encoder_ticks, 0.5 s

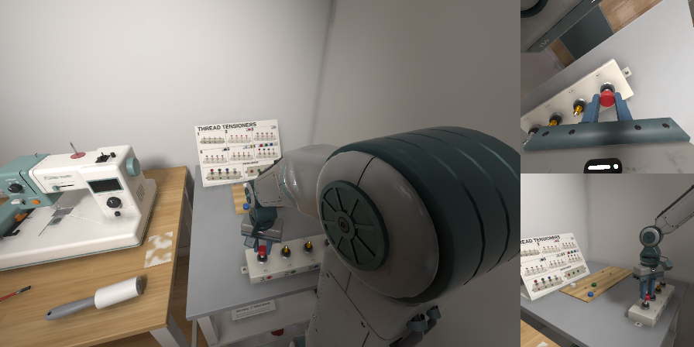R joints 8 -2 14 135 1 47 33, 362 32 99, 0 0 -100, 47 88 0, 27. Torso joints 444. Base. Camera 9 128 633, 79 -20 -57, -25 -97 0
2144,2022,2210,3589,2055,2582,2426,27,444,0,0,2048

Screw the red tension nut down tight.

2162,2024,2227,3585,2057,2585,3153,0,444,0,0,2048
